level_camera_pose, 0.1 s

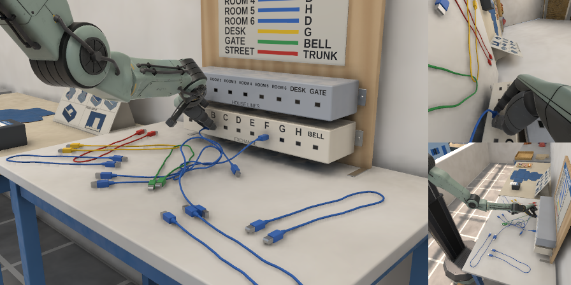R -28 289 1216, 50 71 49, -55 -18 82, 3, tips 16 36 149, 23 61 150, 8 54 76, -13 51 67. Base. Camera 366, 0 27 96, 100 2 0
R493572554550571549445482582003t500500500i500500500m500500500r500500500 B500500500

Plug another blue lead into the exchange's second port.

R496572556550570550444483581000t508546480i507460477
